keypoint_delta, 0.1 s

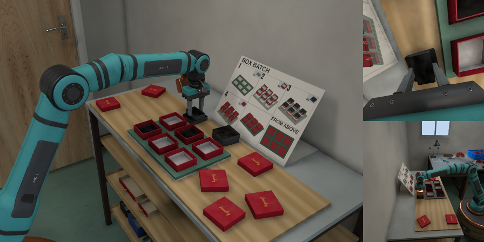R 59 727 1334, -1 100 0, -84 0 -54, 45. Camera 780, 0 50 86, 100 0 0

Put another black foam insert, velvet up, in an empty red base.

R494469496494500496508500505
